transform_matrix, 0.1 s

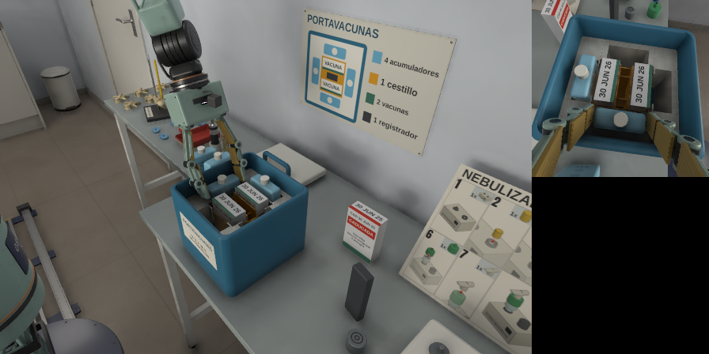R 607 -251 177, 0 -38 -93, -100 -1 0, 98. Camera 251 -875 712, 50 63 -59, 77 -63 -2
matrix: 0.011 -1.000 0.003 0.607 -0.925 -0.011 -0.379 -0.251 0.379 0.002 -0.925 0.177; gripper: 0.098

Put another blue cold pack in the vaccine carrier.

matrix: 0.011 -1.000 0.002 0.607 -0.925 -0.011 -0.379 -0.251 0.379 0.002 -0.925 0.189
